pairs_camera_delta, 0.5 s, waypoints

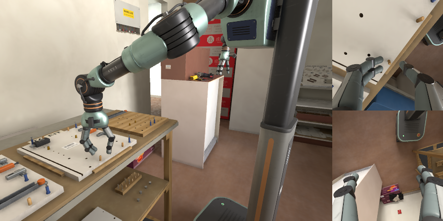R 423 -280 1323, 0 96 29, -68 21 -70, 126, tips 0 -75 146, 12 74 147, -12 74 147. L -243 140 649, 0 96 29, 100 -1 3, 36, tips 0 36 150, 12 -17 147, -12 -17 146. Base. Camera 393, 0 -96 -29

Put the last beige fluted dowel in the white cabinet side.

R: position x=+1 y=+0 z=+1 rotation rx=-0.1 ry=+0.0 rz=+0.1 | L: position x=+61 y=-62 z=+166 rotation rx=+2.2 ry=+11.9 rz=+5.8 grip=-16 thumb thumb_x=+0 thumb_y=-17 thumb_z=-4 index index_x=+0 index_y=+0 index_z=+0 middle middle_x=+0 middle_y=+0 middle_z=+0 | base forward=+0 left=+0 turn_left=+0.0
